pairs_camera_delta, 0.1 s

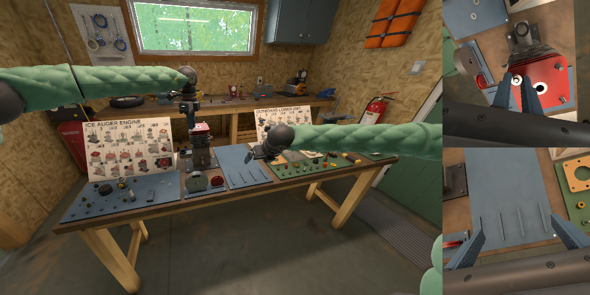R 169 55 682, -14 43 89, 97 -13 22, 106. L -141 -104 707, 0 87 50, 27 -48 83, 17. Base. Camera 517, 0 -86 -50

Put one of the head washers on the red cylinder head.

R: position x=+0 y=+0 z=+0 | L: position x=+1 y=+8 z=+5 rotation rx=+0.0 ry=-0.1 rz=+0.1 grip=-6 | base forward=+0 left=+0 turn_left=+0.0
